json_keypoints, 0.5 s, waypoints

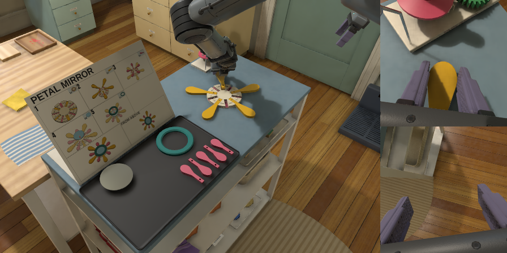R 404 -342 136, 22 29 -93, 74 -67 -3, 94. L 523 165 39, 58 -25 -77, -35 -93 4, 40. Base. Camera -431 747 813, 64 -30 -71, -42 -91 0
{"right": {"points": [377.3, -377.4, 247.5, 361.4, -304.4, 137.7, 446.2, -380.4, 134.0]}, "left": {"points": [452.6, 195.5, 131.1, 512.0, 137.0, 39.7, 533.3, 193.4, 37.4]}, "base": [0.0, 0.0, 0.000]}

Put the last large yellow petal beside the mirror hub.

{"right": {"points": [377.3, -377.5, 247.6, 361.4, -304.4, 137.8, 446.2, -380.4, 134.1]}, "left": {"points": [459.0, 192.7, 118.1, 520.0, 138.6, 26.5, 537.9, 185.9, 24.5]}, "base": [-0.1, -0.2, 0.000]}
